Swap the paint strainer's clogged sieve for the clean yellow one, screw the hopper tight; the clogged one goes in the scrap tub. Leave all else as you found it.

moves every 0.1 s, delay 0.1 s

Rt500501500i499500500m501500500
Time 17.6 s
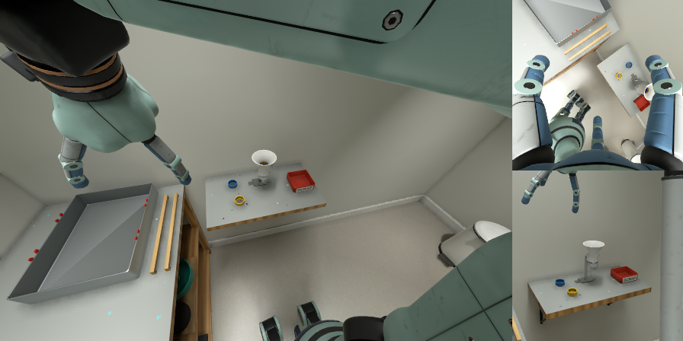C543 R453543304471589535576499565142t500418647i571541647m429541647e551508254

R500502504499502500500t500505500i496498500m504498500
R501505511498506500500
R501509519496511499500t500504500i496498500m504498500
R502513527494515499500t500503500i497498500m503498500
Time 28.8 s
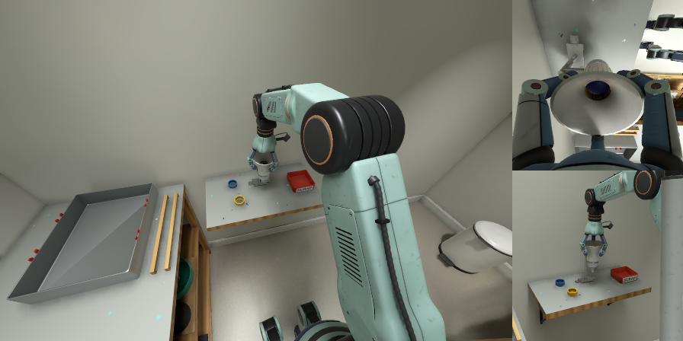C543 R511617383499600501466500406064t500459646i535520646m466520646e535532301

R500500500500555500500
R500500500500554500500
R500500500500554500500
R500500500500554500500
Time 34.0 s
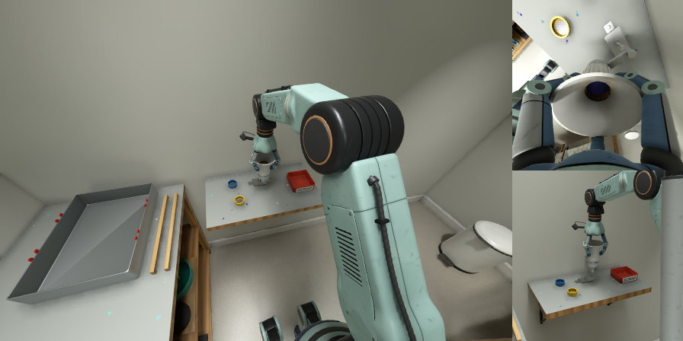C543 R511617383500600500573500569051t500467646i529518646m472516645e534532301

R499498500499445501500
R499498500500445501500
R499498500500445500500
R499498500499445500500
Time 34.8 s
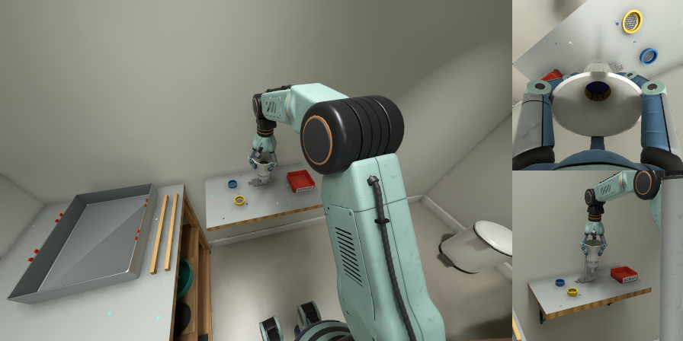C543 R511617383500600501419499559051t500467646i529517646m472516645e535532301

R499498499499445500500
R499498499500445501500
R500498499500445501500
R500498499500445500500
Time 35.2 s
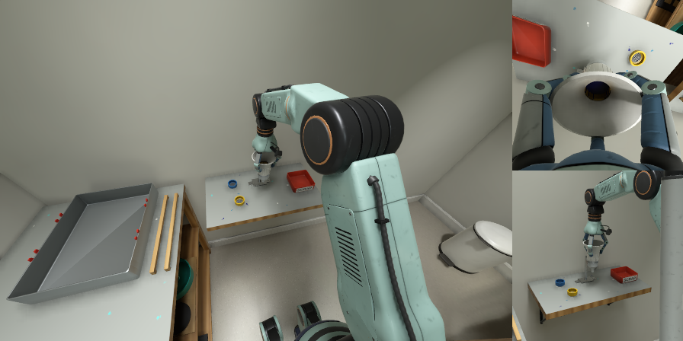C543 R511617383499600501402499480051t500466646i529517646m472516645e535532301

R500498499500446500500
R500497499500445500500i470478482
R500498499500445500500
R500498499499444500500
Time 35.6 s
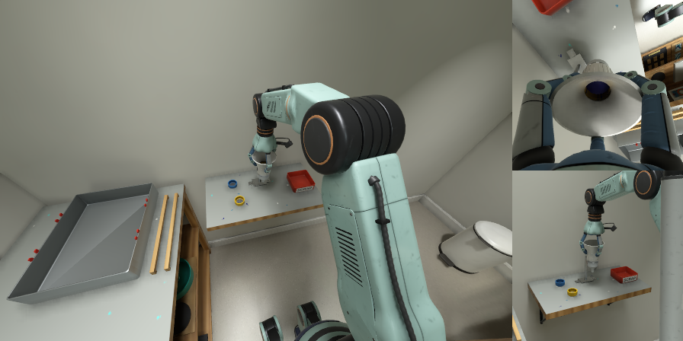C543 R511617383499600501448500415051t500466646i529517646m472516645e535532301

R500498500499449500500
R500498500500468500500
hold
R500498500500498500500
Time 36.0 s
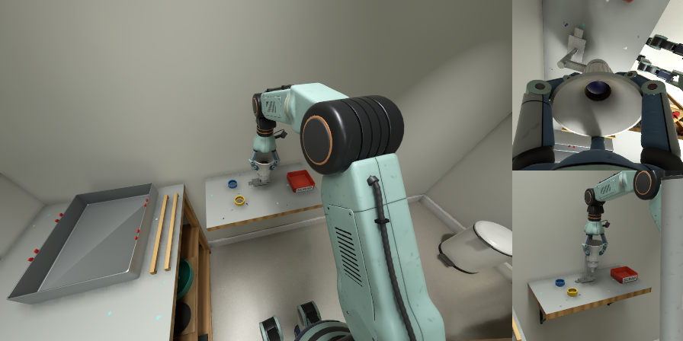C543 R511617383499600500503500400051t500466646i529517646m472516645e535532301

hold
hold
R500500500
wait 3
R500499500500501500500t500523491i473481486m526486488
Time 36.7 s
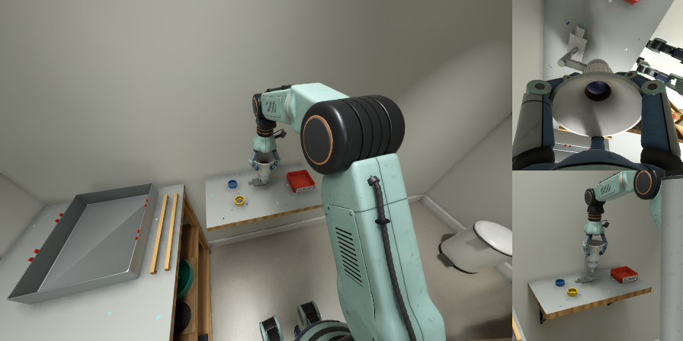C543 R511617383499600501505501400051t500466646i530517646m472516645e535532301

R500498500500502500500t500510497i488491496m511494496
R500498500499504500500t500499500i500501500m499500500
R500498500500509500500t500497500i502501500m498501500
R500498500500525499500t500496500i503502500m496502500
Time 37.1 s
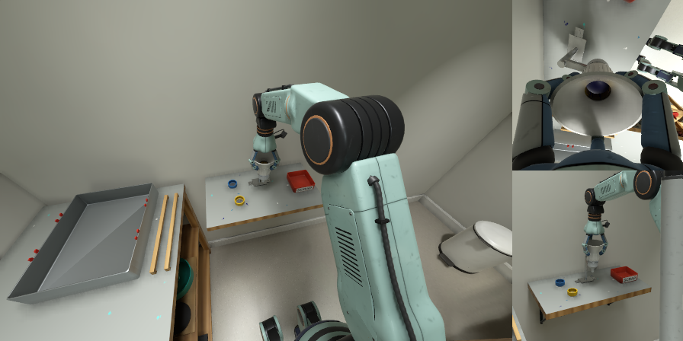C543 R511617383499600500498500400055t500464646i532518646m470518646e535532301

R500499500500542499500t500494500i504503500m494503500
R500500500500549500500t500494500i504503500m494503500
R500500500500551500500t500497500
R500500500500551500500m498501501
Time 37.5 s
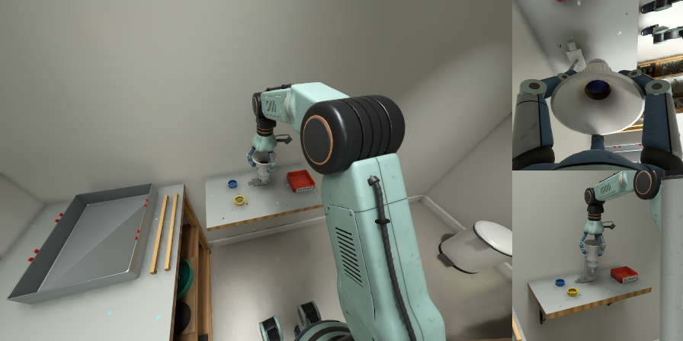C543 R511616383499600500442500418066t500458646i535520646m465520646e535532301

R500500500500551500500
R500500500500550500500
R500500500500547499500
R500500500500529500500
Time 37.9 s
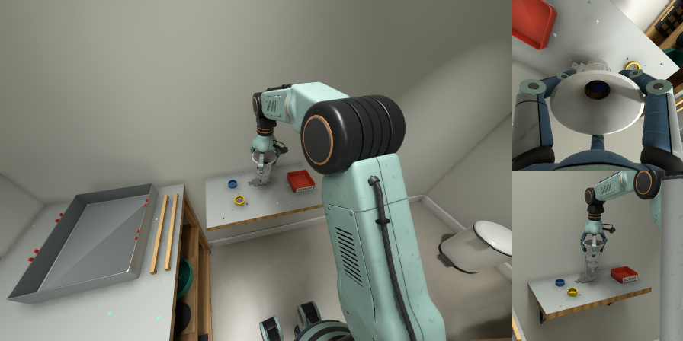C543 R511616383499600500402499480067t500458646i536521646m464521647e535532301

R500500500500510500500
hold
R500500500500500500500
Rt500504501i496498501m504497500
R500501500500499500500
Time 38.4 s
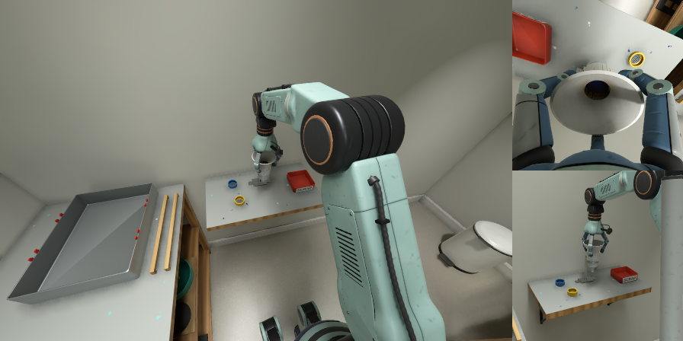C543 R511616383499600500400499498067t500458646i536521646m464521647e535532301

R500502500500498500500t500504500i496497500m504497500
Rt500505500i495497500m505498500
Rt500506500i495497500m505498500
Rt500501500i495497500m505498500
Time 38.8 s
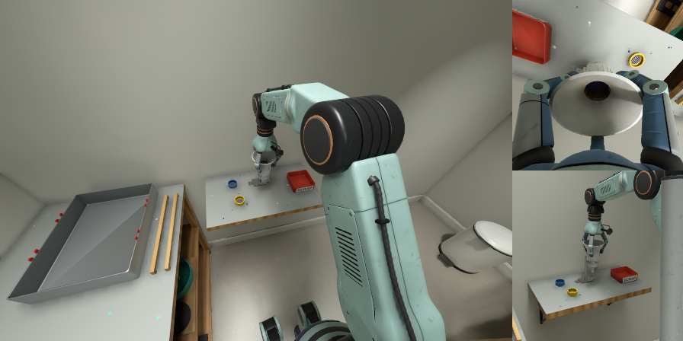C543 R511617383499600500400499496057t500463647i532518647m468518647e535532301

R500500500500496500500t500501499i498499499m502499499
R500500500500478500500t500512497i486491495m514492495
R500500500500458500500t500523492i474484488m526485488
R500499500500449500500t500529488i466480481m534481481
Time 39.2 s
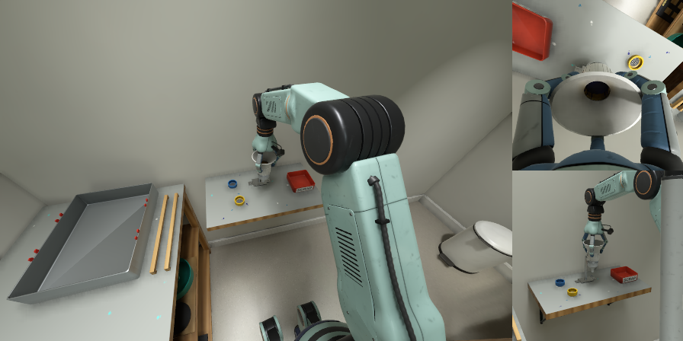C543 R511617383499600501404499473052t500465646i529517647m471517646e535532301

R500499500499448500500m533481482
R500498500499448500500t500527489
R500498500500448500500i468480482
R500498500500447500500i468479482
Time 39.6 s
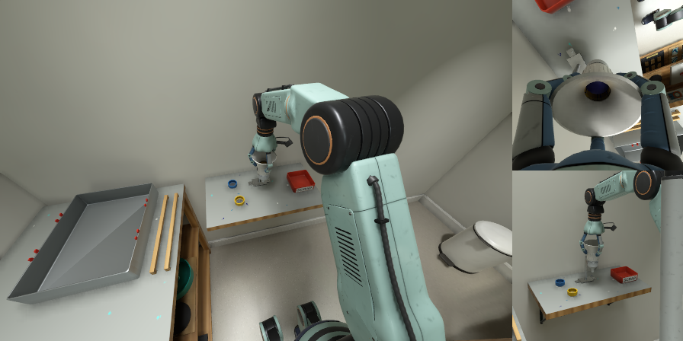C543 R511617383499600500450500413051t500467646i528518646m471516646e535532301

R500498500500451500500
R500500500500470500500
R500500500500490500500
hold
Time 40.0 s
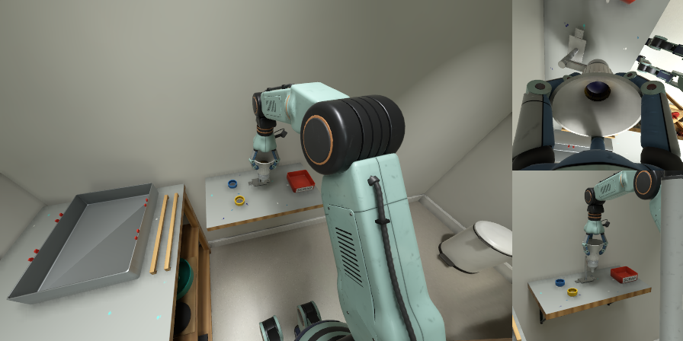C543 R511616383500600500505500400051t500466646i529517646m472517646e535532301

hold
R500492500
R500483500
R500477499
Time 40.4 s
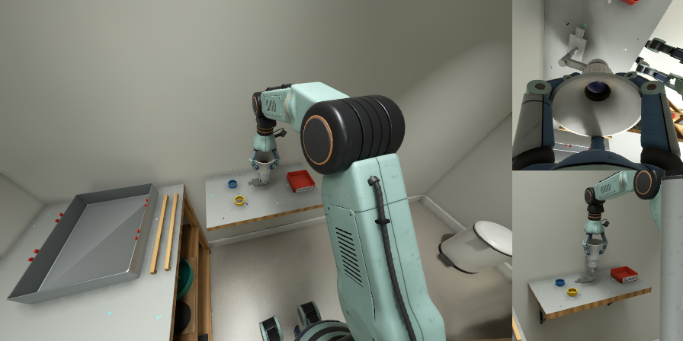C543 R511614383500600500505500400051t500466646i529517646m472517646e535532301

R501475499
R504477499
R509482496
R518488492500502500500
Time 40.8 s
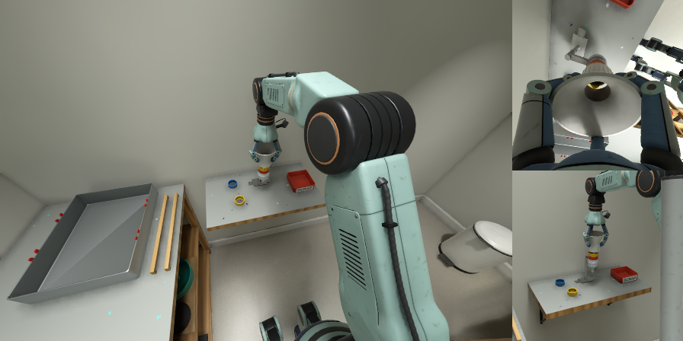C543 R512604382500600501505501400051t500466646i529517646m472517646e536529298

R527494488499503500500
R531506486499504500500
R531518486500505500500
R528532487500506500500
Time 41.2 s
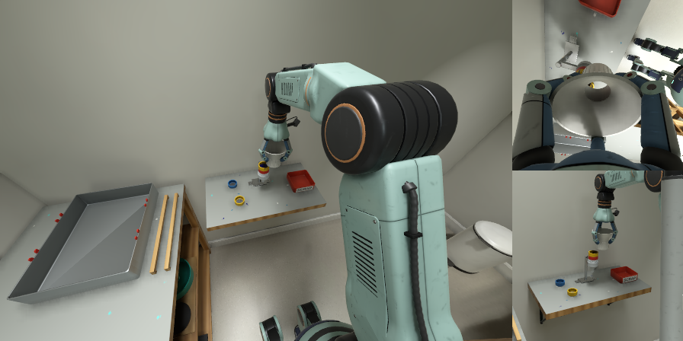C543 R523604377499600500499500400051t500466646i529517646m472517646e541524292

R523542489500507500500
R518549492500508500500
R512551494500508499500
R508552496500507499500
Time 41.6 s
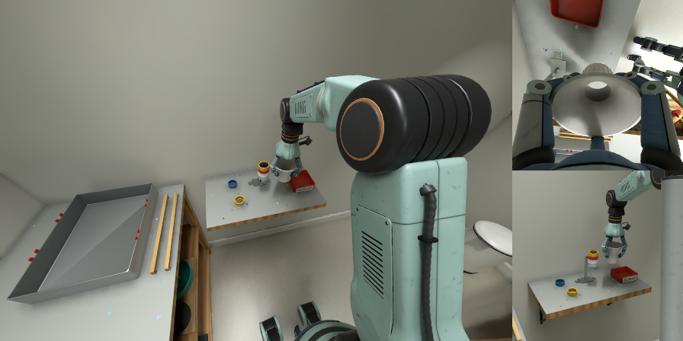C543 R532620373499600500490500401051t500466646i529517646m472517646e543524293

R505551498500506500500
R503545498500505500500
R501539499500503500500
R500530499i469478482m533482482
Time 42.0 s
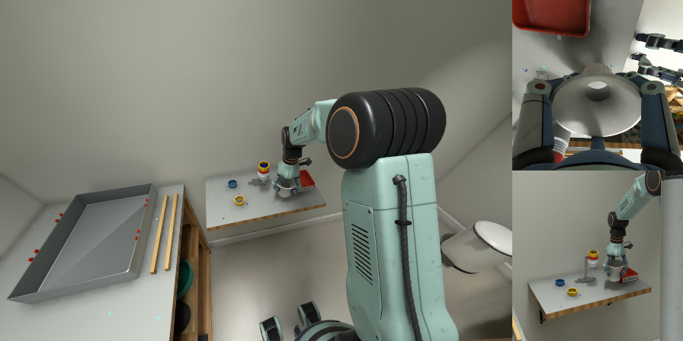C543 R535644371500600499480499402051t500466646i529517646m472517646e543531302

R500523500
R500514500
R500508500
R500503500
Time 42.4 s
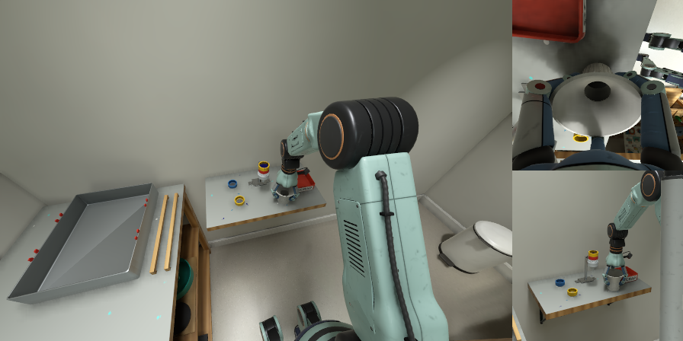C543 R535653372499600500479499402051t500466646i529517646m472517646e542534305

R500501500501501500500
hold
R500500500500500500500
Rt500520493i475484488m525485488
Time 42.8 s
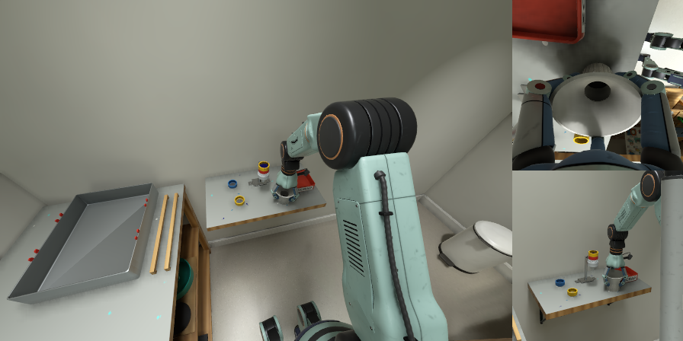C543 R535654372499600500479500402051t500466646i529517646m472517646e542534305

R500500500500501500500t500507498i491494497m509495497
R500500500500502500500t500499500i501500500m499500500
R500500500500503500500t500497500i503501500m498502500
R500499500t500496500i504502500m496503500
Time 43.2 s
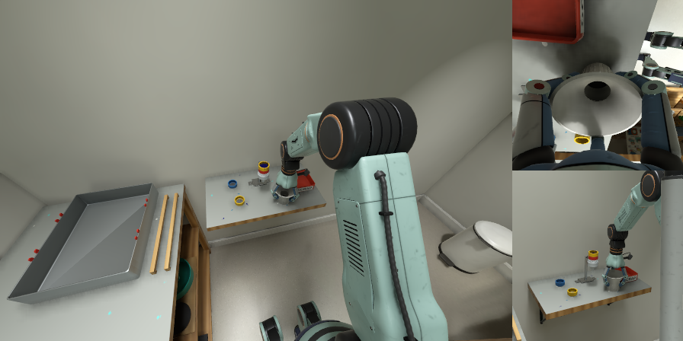C543 R535653372499600500476500403055t500464646i531518646m470518646e542534305

R500497500500501500500t500483500i515509500m484509500
R500496500t500472500i525514500m475514500
R500495500t500478500i520512500m479511500
R500494500
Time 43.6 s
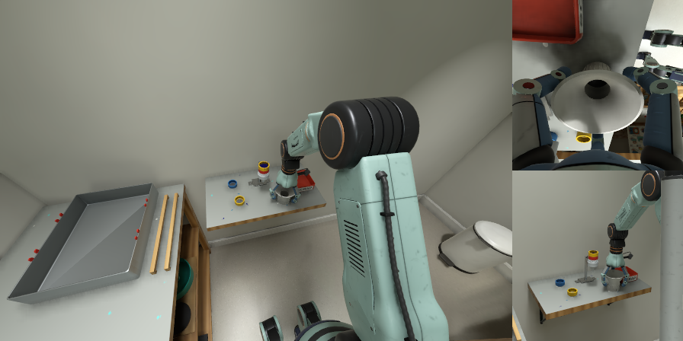C543 R535652372499600500475500403103t500440647i551529647m450529647e542534305

R500492500
R500491500
R500491500
R500490500
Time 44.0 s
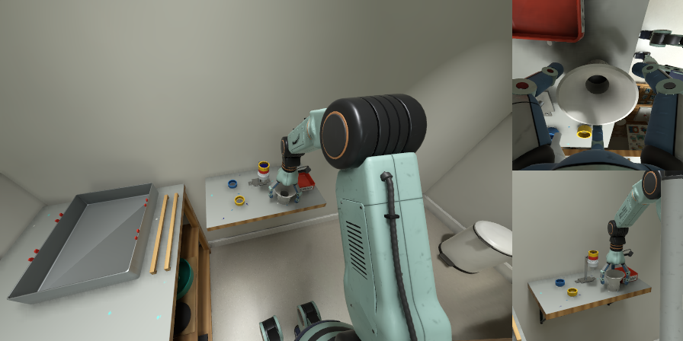C543 R535649372499600500475500403110t500437646i555532647m446531647e542532303

R500489500
R500488500
R500487500
R500485500
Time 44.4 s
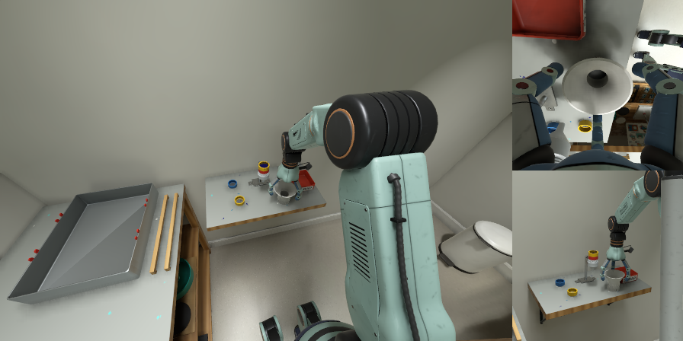C543 R535643372499600500475500403110t500437646i555532647m446531647e543530300

R500483500
R499482500
R497477500
R493472501
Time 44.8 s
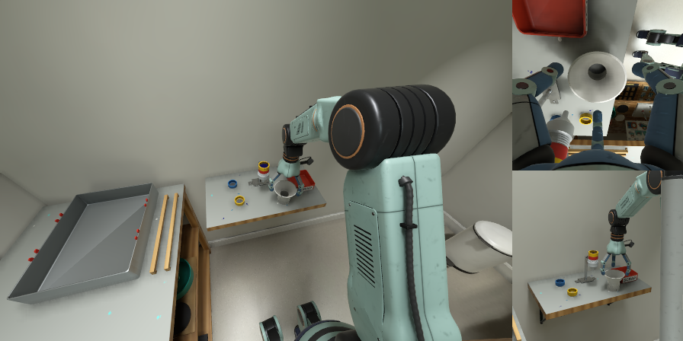C543 R534634372499600501475500403110t500437646i555532647m446531647e543527297

R485466502
R477463505500499500500
R471463508500498500500
R468464512
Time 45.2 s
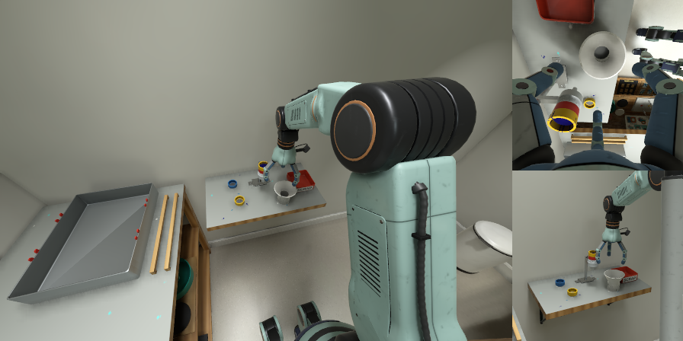C543 R527621373499600501476501403110t500437646i555532647m446531647e542525294

R470470515499499500500
R473477516499498500500
R478484516500499500500
R483490514
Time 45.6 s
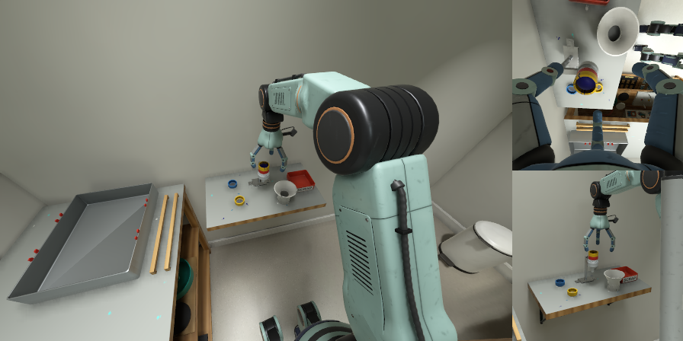C543 R514608379500600500479500402110t500437646i555532647m445531647e537527296

R491499509
R496507504
R499508501
R500505501
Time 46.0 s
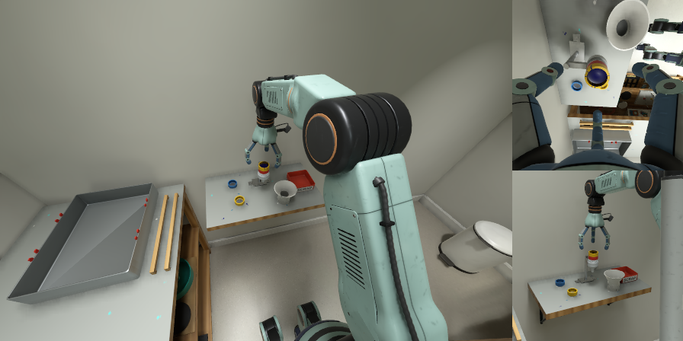C543 R511609383500600500479500402110t500437646i555532647m445531647e535531300

R500503500
hold
hold
hold
hold
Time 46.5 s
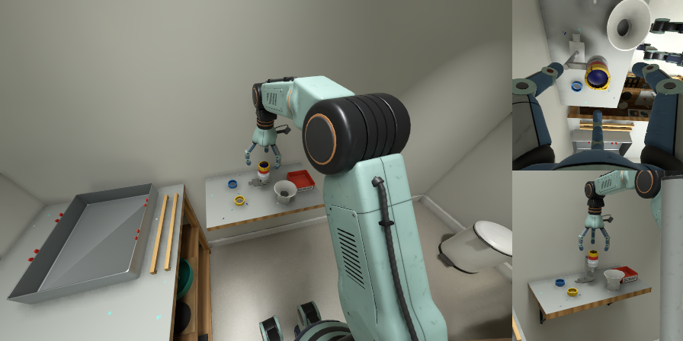C543 R511610383499600500479500402110t500437646i555532647m445531647e535531300

R500503500t500515500i490494500m511494500
R500507500
R500510500i490494500m511494500
R500511500t500504500i490494500m510494500
R500511500i490494500m510494500
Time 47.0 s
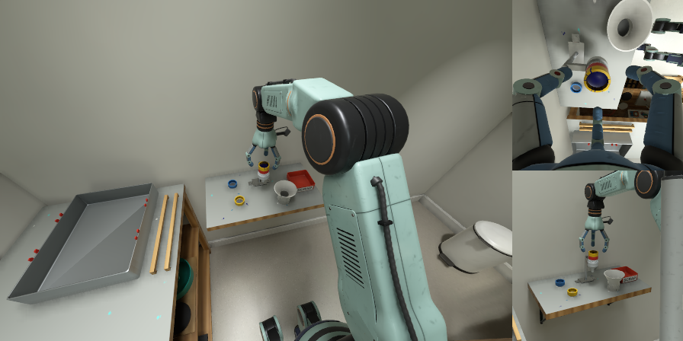C543 R511612383499600500479500402086t500451646i546526647m455526647e535532301

R500510500t500502500i490494500m510494500
R500508500t500511500i490494500m510494500
R500506500t500512500i496497500m504498500
R500504500t500511500i495497500m504498500
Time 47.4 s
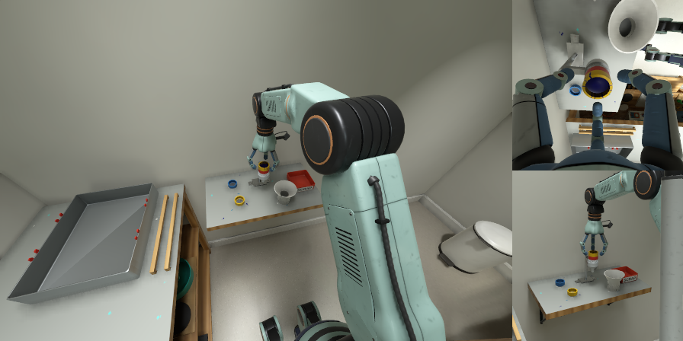C543 R511617383499600500479500402063t500458647i533519647m468518647e535532302

R500503500t500503500i494497499m506497499
Rt500510497i482490495m517490495
Rt500506499i494496498m506496498
Rt500500501i503502501m496502501
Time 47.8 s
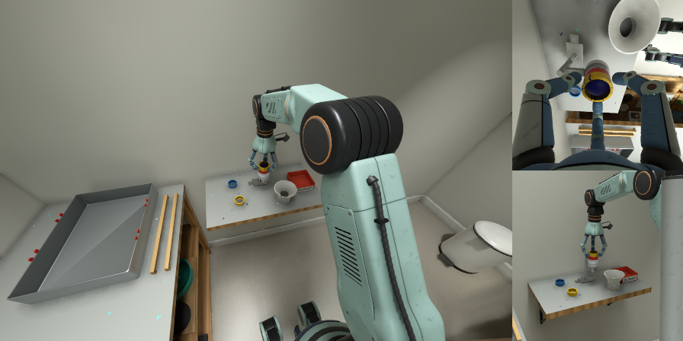C543 R511618383499600500479500402047t500466646i526515646m474515646e534533302

Ri506504502m493504502
Ri506504502m494504502
Ri497498501m503499501
R500500500500501500500i495497500
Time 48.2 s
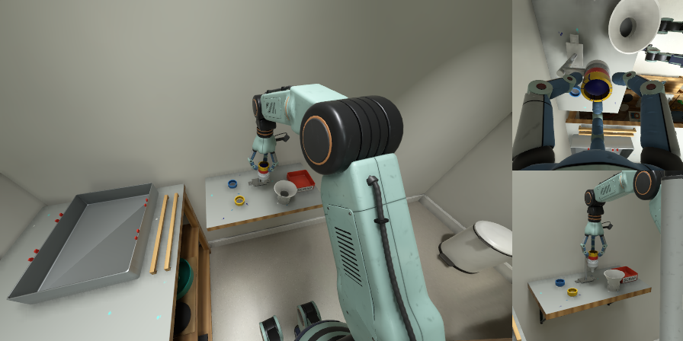C543 R511618383499600500479500402053t500466647i530517647m470517647e534533302

Rm505497499
R500500500500501500500i494497499m505497499
Ri495497500m505497500
Ri499499500m501499500
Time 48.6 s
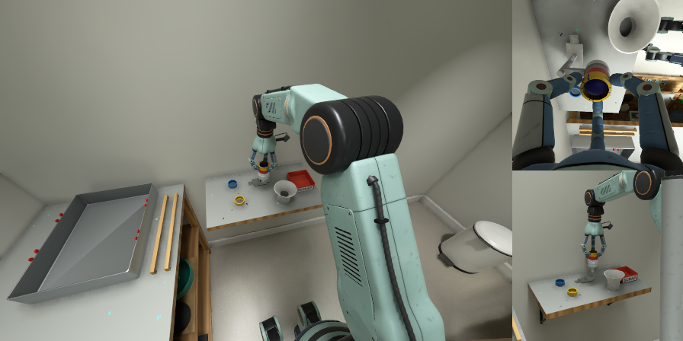C543 R511618383499600500477500403045t500466647i525514647m475515647e534533302

R500498500t500507498i493496497m506497497
R500493501t500512497i487493494m512493495
R501487501t500515495i482490491m517490492
R502482501500501500500
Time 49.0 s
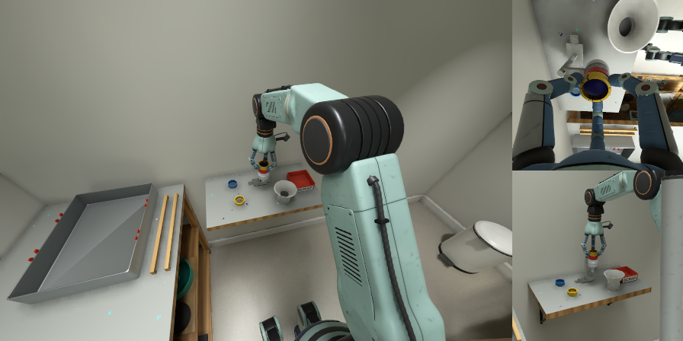C543 R511617383499600500477500403042t500467647i523513647m476514646e535532301

R508482503500502500500i484491493
R516489505500502500500
R525498509500503500500
R533506512500505500500
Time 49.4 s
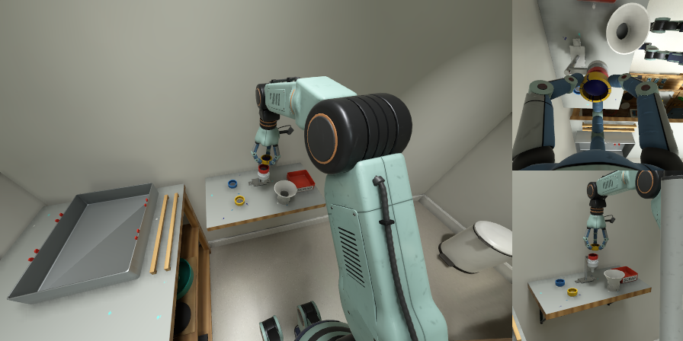C543 R515610384499600500475500403041t500468646i522513646m476514646e536531301

R539513514500507500500
R542519514500509500500
R543523515500510500500
R542526515500510500500
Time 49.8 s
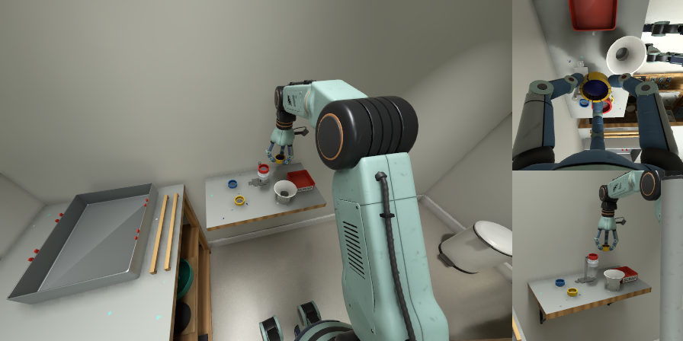C543 R531615390499600500465500406041t500468646i522513646m476514646e542534305

R540528514500509499500
R538529513500509499500
R534529512500508500500
R528528510501506500500
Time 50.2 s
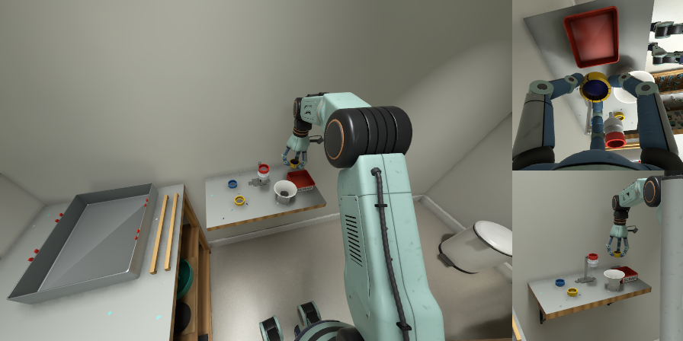C543 R551629396499600500451499413041t500468646i522513646m476514646e550543314

R520526507501504499500
R512524504500503499500
R506520502500502500500
R502516501
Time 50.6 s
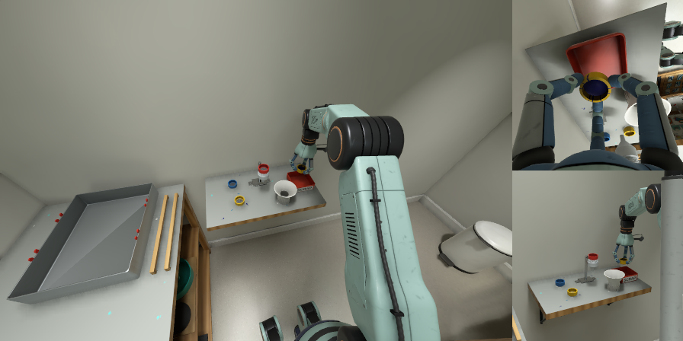C543 R558639399500600500446500416041t500468646i522513646m476514646e553547317

R501512500
R500507500
R499503500
hold
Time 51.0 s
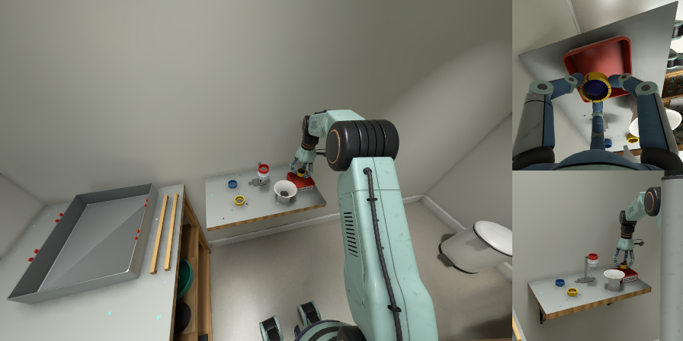C543 R559644399499600500445499416041t500468646i522513646m476514646e553549318

R500500500
hold
hold
R500500500m517491492
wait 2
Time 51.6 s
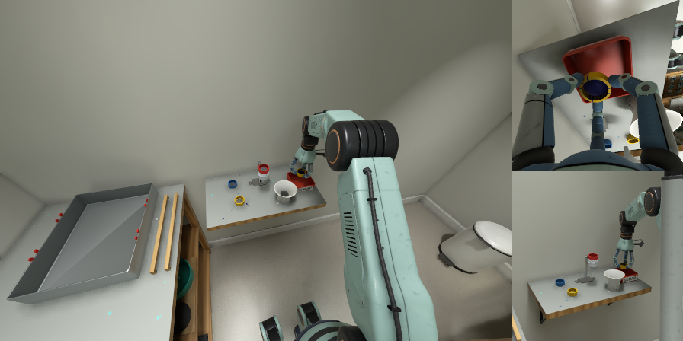C543 R559645399499600500445500416041t500468646i522513646m477514646e553549318

R502505498
R504512496
R504518497
R502521498
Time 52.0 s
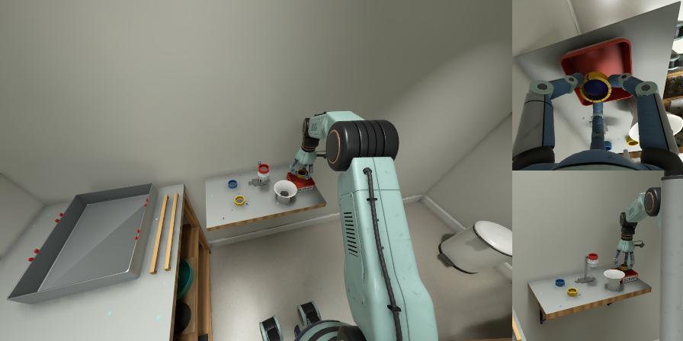C543 R560648398499600500445500416041t500468646i523513646m477514646e554550319

R501520499
R500516500
R500511500
R500507500
